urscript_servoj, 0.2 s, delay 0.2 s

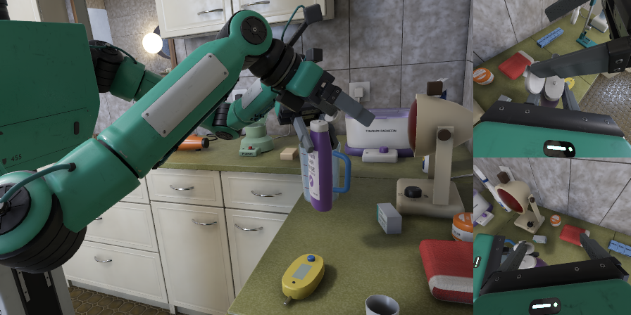R joints 63 5 -49 86 -146 73 22, 743 103 285, 64 45 -62, 58 -81 1, 110. L joints 49 36 -38 100 -109 67 -14, 693 139 221, 44 -63 -64, -82 -57 0, 37. Torso joints 663. Camera 823 -497 395, -42 86 -28, 91 41 -10
servoj([1.1028, 0.0804, -0.8625, 1.4954, -2.5498, 1.2758, 0.3840]) # right
rq_move(0) # right
servoj([0.8609, 0.6299, -0.6571, 1.7386, -1.9075, 1.1760, -0.2383]) # left
rq_move(169) # left
set_torso([0.663])

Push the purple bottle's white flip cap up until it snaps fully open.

servoj([1.0748, 0.1499, -0.8466, 1.6250, -2.5384, 1.3313, 0.4129]) # right
servoj([0.8614, 0.6302, -0.6586, 1.7450, -1.9099, 1.1757, -0.2396]) # left
rq_move(255) # left
